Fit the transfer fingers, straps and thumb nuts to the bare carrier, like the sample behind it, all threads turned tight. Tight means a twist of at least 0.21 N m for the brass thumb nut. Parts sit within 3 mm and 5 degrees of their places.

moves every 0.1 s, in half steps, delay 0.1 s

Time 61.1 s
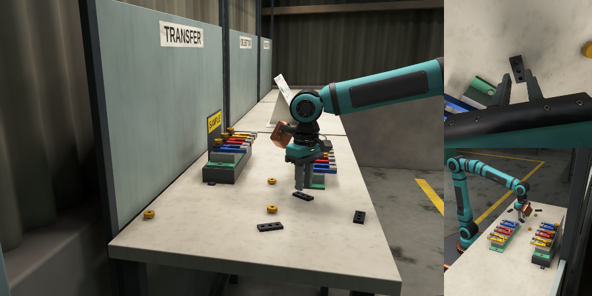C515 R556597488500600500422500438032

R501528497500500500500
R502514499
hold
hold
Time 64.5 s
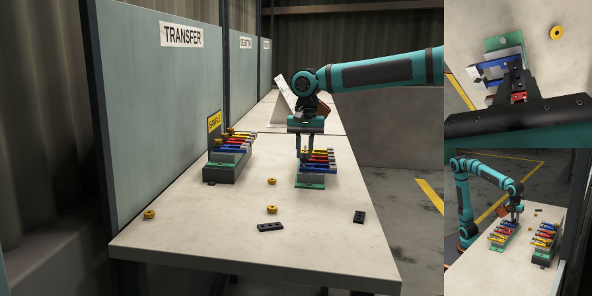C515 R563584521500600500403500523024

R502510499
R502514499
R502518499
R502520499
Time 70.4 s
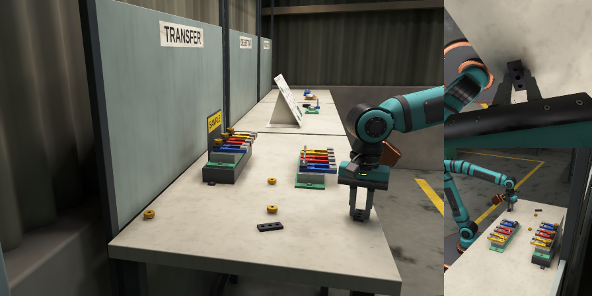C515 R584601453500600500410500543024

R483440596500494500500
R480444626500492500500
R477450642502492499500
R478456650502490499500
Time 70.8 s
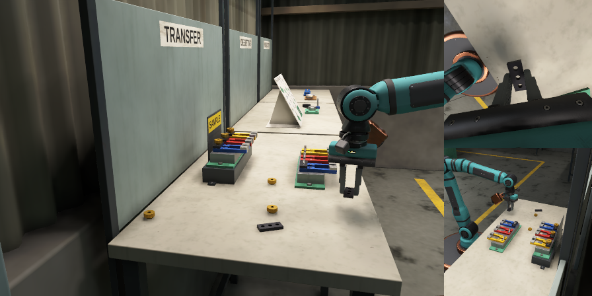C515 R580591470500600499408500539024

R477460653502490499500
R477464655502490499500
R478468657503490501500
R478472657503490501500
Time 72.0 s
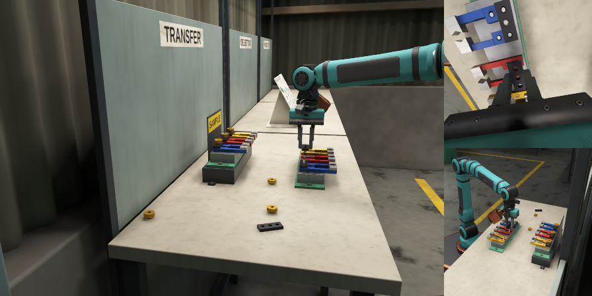C515 R568583543501600499403501524024

hold
hold
hold
hold
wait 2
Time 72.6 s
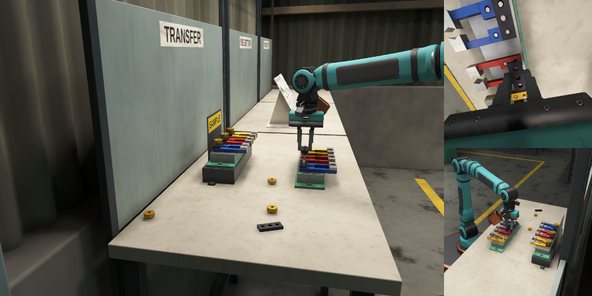C515 R568584543500600500403500523024

R501496497
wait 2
R501500497
R501504497
R501508497
R502510499
R502514499
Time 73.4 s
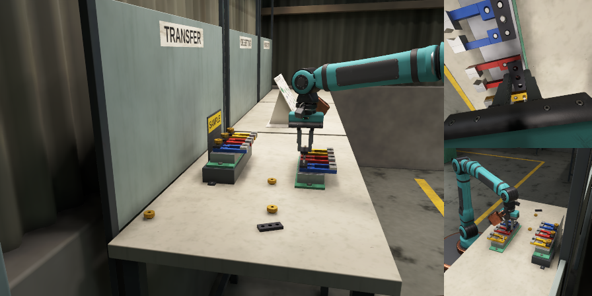C515 R568585543500600500403500523024

R502518499
R501520497
R501518497
hold
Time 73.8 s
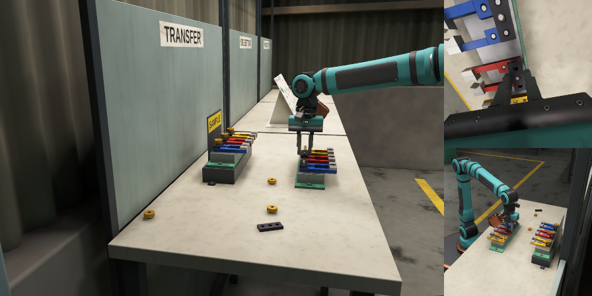C515 R568588543500600500403500523024

hold
hold
R502498499
hold
R502498499500500500514
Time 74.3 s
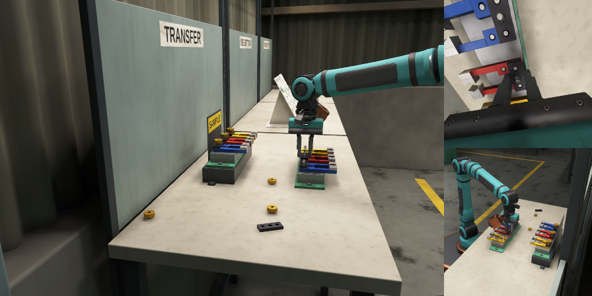C515 R568590543500600500403500523024

hold
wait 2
R501496497
R501484497
R501466497
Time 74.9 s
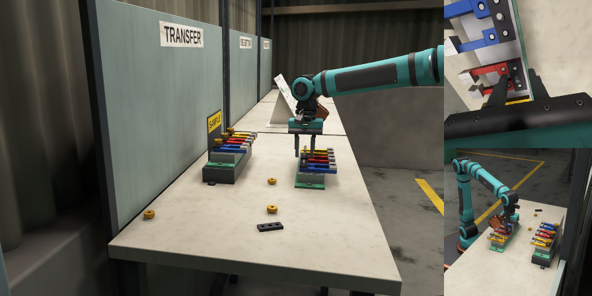C515 R568590543500600500403500523038

R502432499
R499410490500496500500
R481426449500472500500
R462464403500446500500
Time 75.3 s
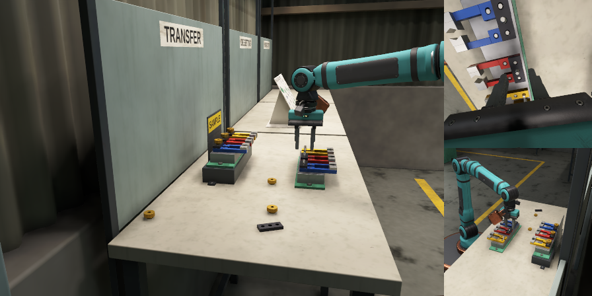C515 R568581543500600500403500523038

R448498368500424500500
R444514356500418500500
R444522354498416501500
R442524355498416501500
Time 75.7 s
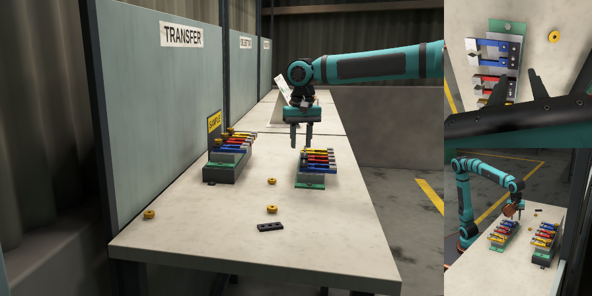C515 R560577523501600501401501484038

R442526355499416503500
R442526355499418503500
R444528354498418501500
R442528355498418501500
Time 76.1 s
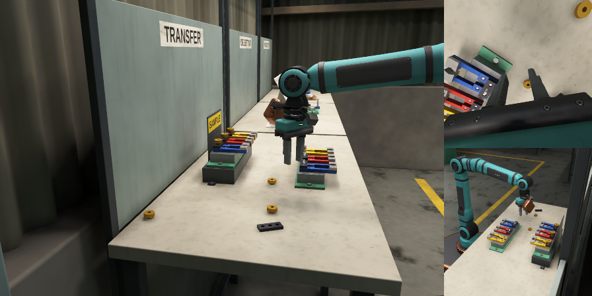C515 R549582498501600501422501438038

R442532355498418501500
R442530355498418501500
R442532355498418501500
R442534357498418501500
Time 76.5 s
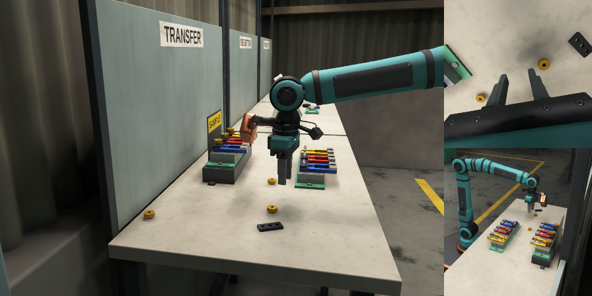C515 R539587473501600501462501408038

R448534368496424501500
R456532384496434501500
R466526416498452501500
R477520444498468501500
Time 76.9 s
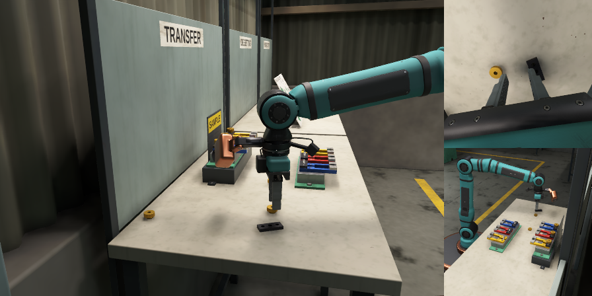C515 R530593449501600501508501400038

R489512472498484501500
hold
hold
hold
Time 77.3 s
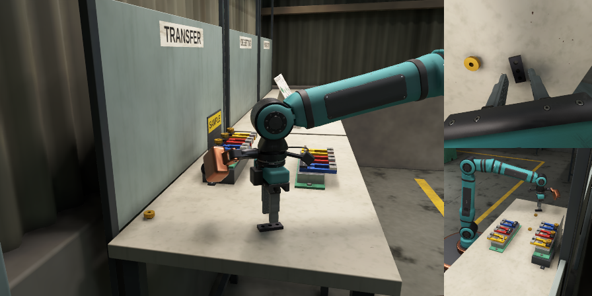C515 R527596442500600501522500403038

hold
hold
hold
R503498501
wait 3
R500516500
R501534502
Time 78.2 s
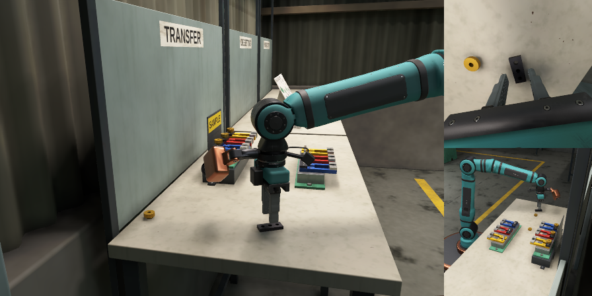C515 R527596442500600500522500402038

R503538501
R503528501
R502514499
hold
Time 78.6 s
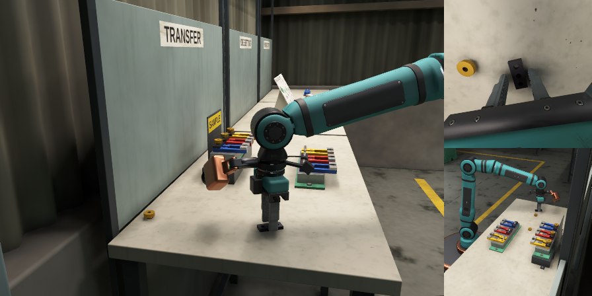C515 R527602442500600500522500402038

hold
hold
R502496499500500500462
hold
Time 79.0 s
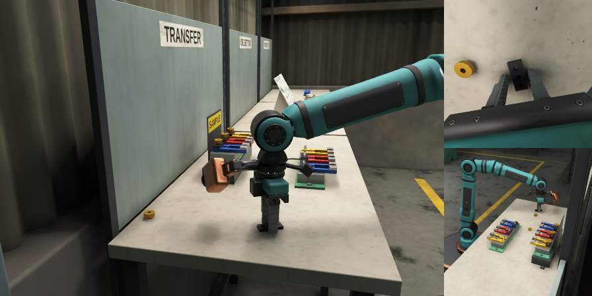C515 R526603442500600500522500402038

hold
hold
R503496501
R503484501
R504470507500498500500
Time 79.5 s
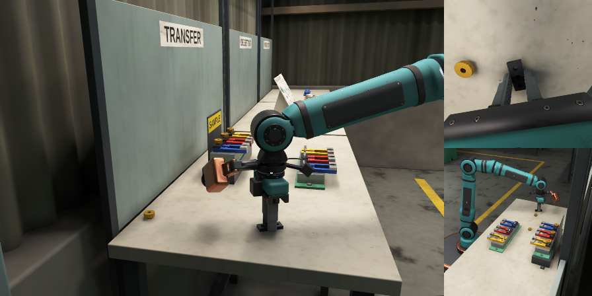C515 R526603442500600500522500402024

R516460537500490500500
R531456574500480500500
R546456609500472500500
R553458630500468500500
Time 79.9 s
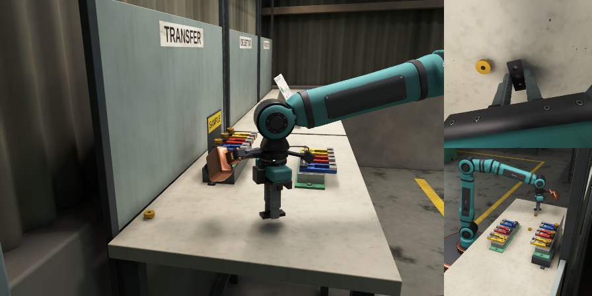C515 R529596450500600500530500404024

R556462639500464500500
R558462643502464499500
R558464645502462499500
R558464645503462501500
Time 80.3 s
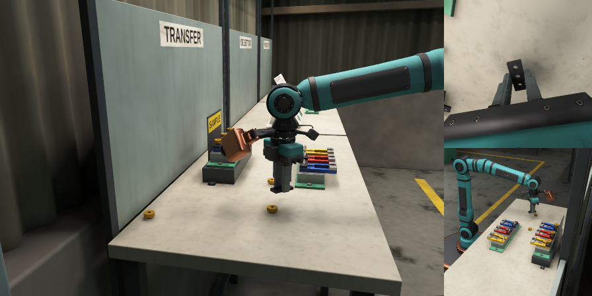C515 R539590475500600499549499413024

R558466645502462499500
R558468645502462499500
R558468645502462499500
R558470645502462499500
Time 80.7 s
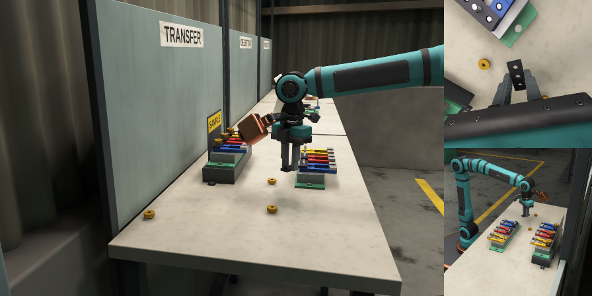C515 R549584500500600500568500427024

R558472645502462499500
R559474647502464499500
R559478647502462499500
R561480646502462499500
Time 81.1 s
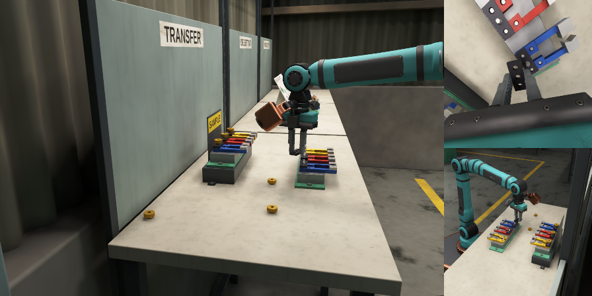C515 R559580526500600499583500445024

R559486647502462499500
R558492645502464499500
R554504634501466497500
R546518615501470497500
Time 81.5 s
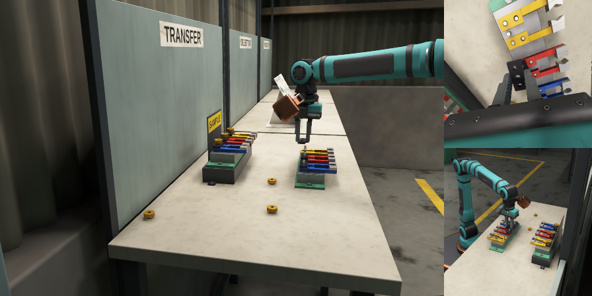C515 R569578552499600499594500465024

R531528576502480499500
R517532539502490499500
R506522511
R503510501
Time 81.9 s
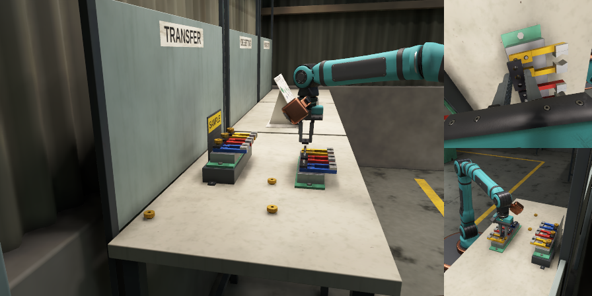C515 R574583565500600500597500476024

hold
hold
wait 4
R503496495
hold
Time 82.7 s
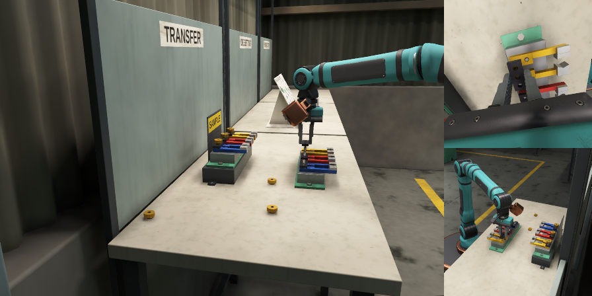C515 R574584565500600500597500476024

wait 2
R502498499
hold
R502498499
R500502500
R500504500
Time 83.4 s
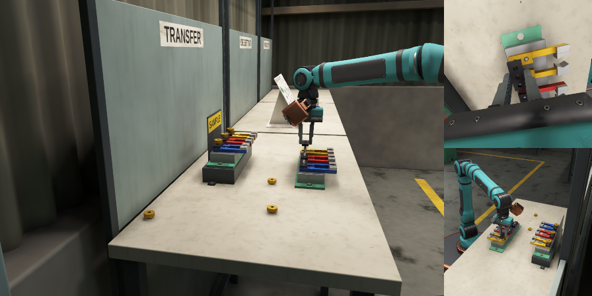C515 R574584565500600500597500476024

R502508499
R501510497
R503516497
R501520497
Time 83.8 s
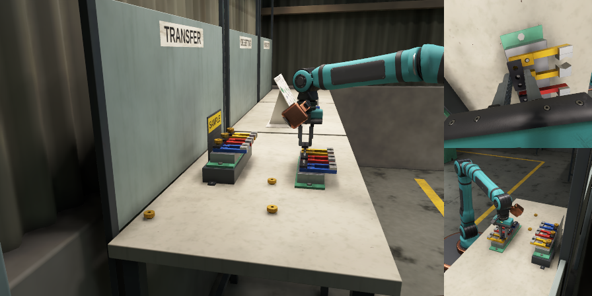C515 R573586565500600500597500476024

R502520499
R502516499
hold
hold
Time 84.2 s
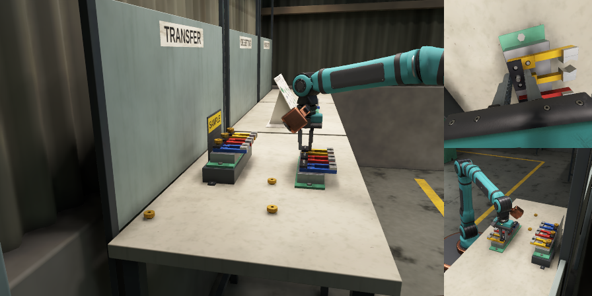C515 R573590565500600500597500476024

hold
R501498497500500500514
hold
hold
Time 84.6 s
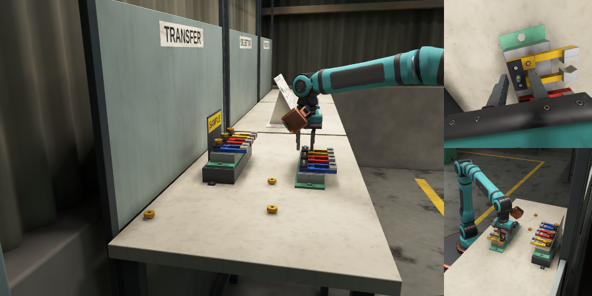C515 R573590565500600500597500476038

hold
R504490499
R502476499
R502450499
R501418497
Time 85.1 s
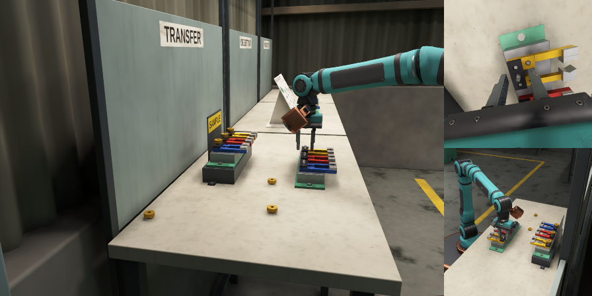C515 R573589565500600500597500476038

R489408478500496500500
R463420445500490500500
R437458411500482500500
R421498389500478500500
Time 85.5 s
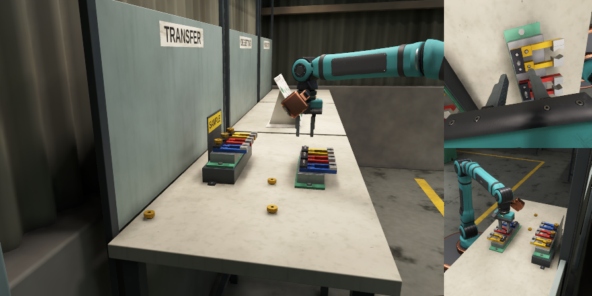C515 R571575562500600500598500478038

R417530382500476500500
R416550380501478502500
R417560382501478502500
R417564382499478503500
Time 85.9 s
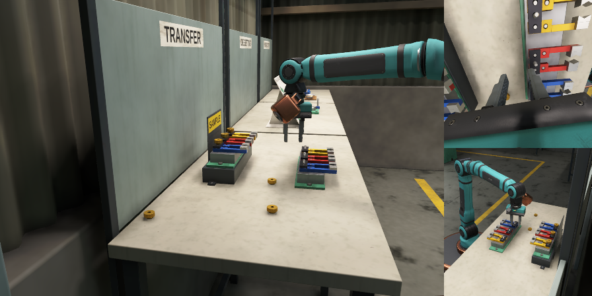C515 R556578542501600500600499492038

R421566389498478501500
R430564401498480501500
R447556423498484501500
R464542447499490503500
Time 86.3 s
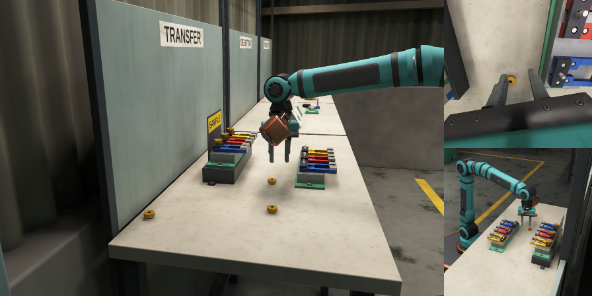C515 R542590522501600501600499505038

R482528470
R493514485
hold
hold
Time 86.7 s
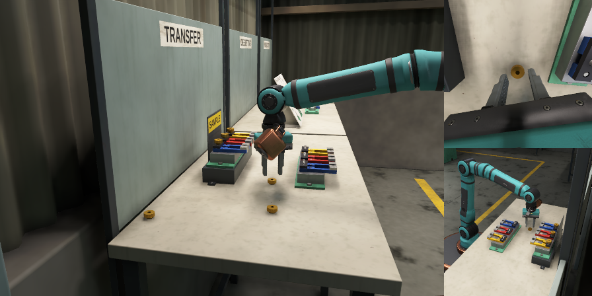C515 R537596515500600500600500509038

hold
R502516499500498500504
R501532497
R501536497
R501526497
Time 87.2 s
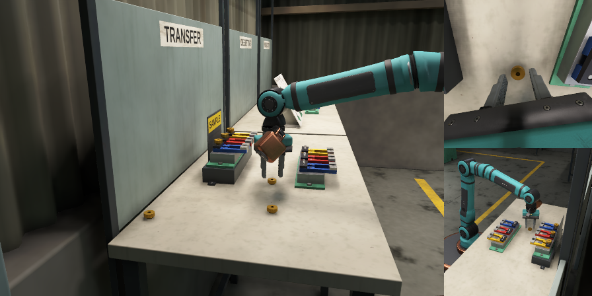C515 R537599515500600500599500510042

R502512499
hold
hold
hold
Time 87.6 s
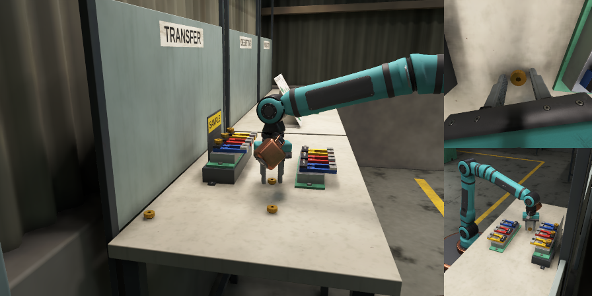C515 R537603515500600500599500510042

R501496497500500500460
R501496497500500500460
R501496497500500500462
hold
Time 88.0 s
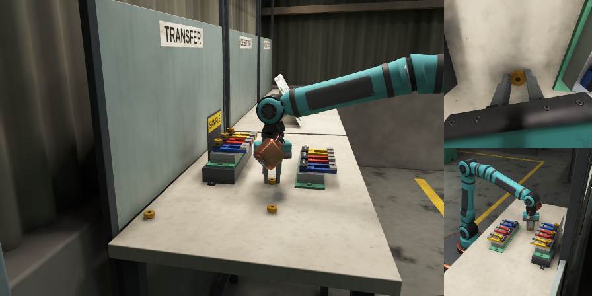C515 R537602515500600500599500510027

hold
R502484499
R506466500500498500500
R524438503500484500500
R547416508500466500500
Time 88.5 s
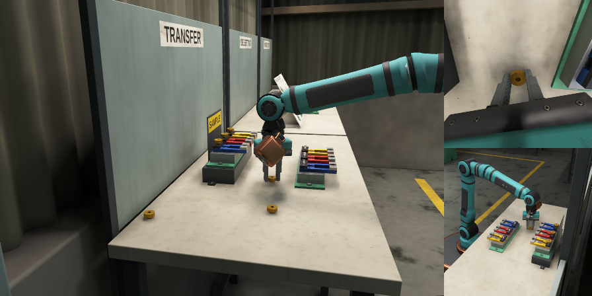C515 R537599515500600500599500511027

R579404516500440500500
R602406521502422499500
R613428524502412499500
R606456522502418499500
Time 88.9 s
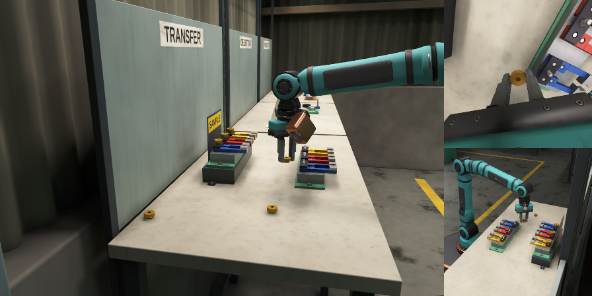C515 R551584519499600500588501547027

R575494516499442498500
R539518508
R511522503501490497500
hold
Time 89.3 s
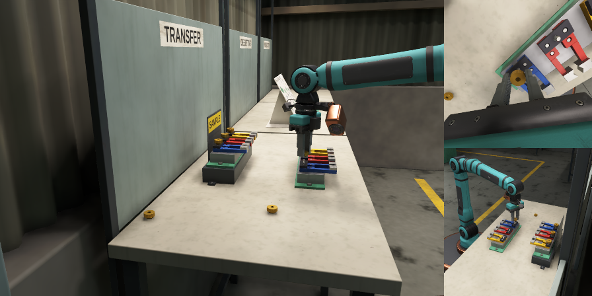C515 R563583521500600500569500573027

hold
hold
hold
R503500497
R503504497
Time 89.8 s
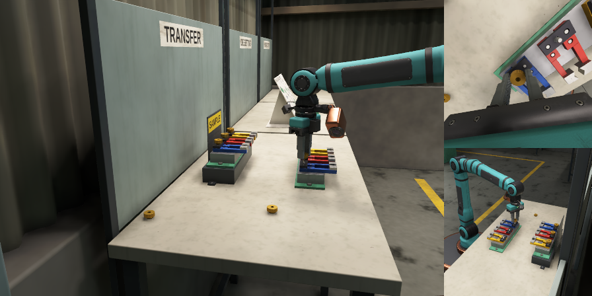C515 R563583521500600500568499573027

R503508497
R503510497
R503510497
R502510499
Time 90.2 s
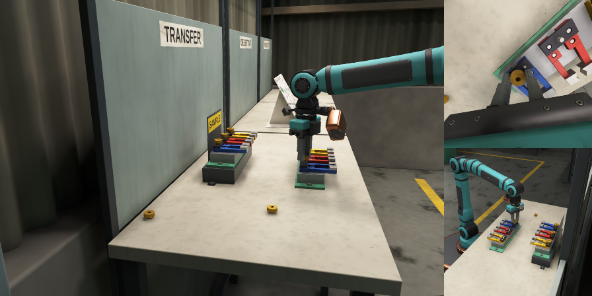C515 R563585521500600500568499573027

R502506499
hold
hold
R502502499500548500500
R502502499500594500500
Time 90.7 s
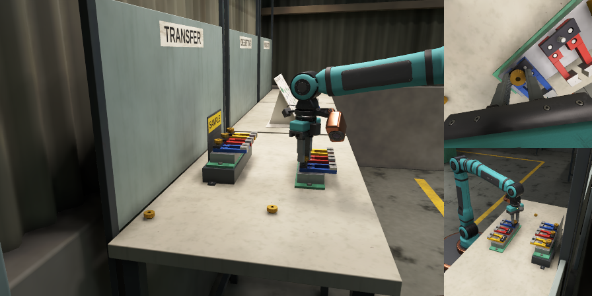C515 R563586521500600500568500573027

R502502499500628500500
R502502499501634502500
R502502499501636502500
R502502499501636502500
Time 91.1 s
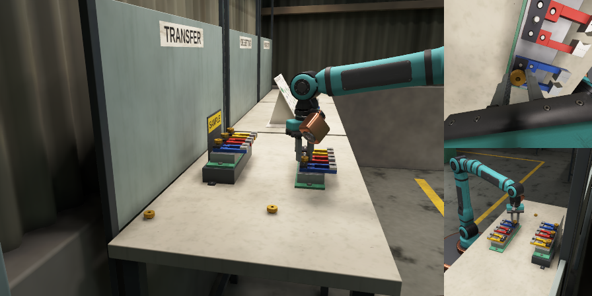C515 R563586521501600500599499517027

R502502499501636502500
R502502499501638502500
R502502499500638500500
R502500499500638500500
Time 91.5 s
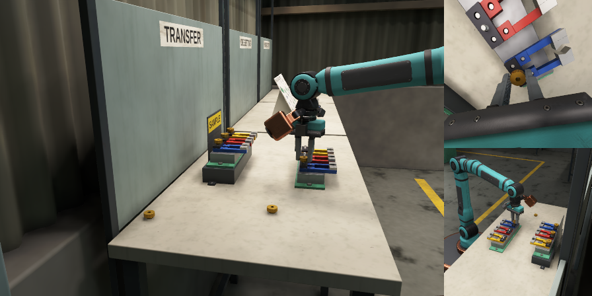C515 R563586521500600500579500438027

R502500499502636499500
R502500499502636499500
R502500499502636499500
R502500499503636501500
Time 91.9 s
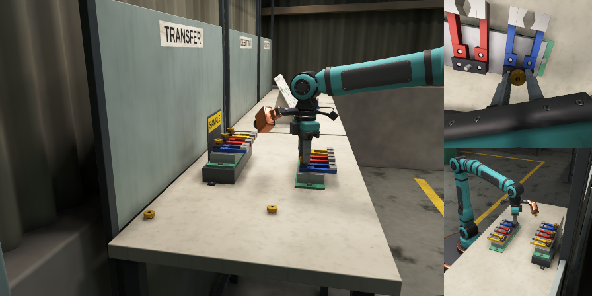C515 R563586521500600499507499400027

R502500499502636499500
R502500499502638499500
R502500499502638499500
R502500499502638499500
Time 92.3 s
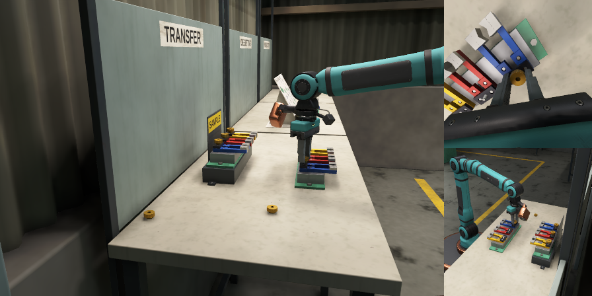C515 R563586521500600499430500428027

R502500499502636499500
R502500499500636500500
R502500499500636500500
R502500499499636498500
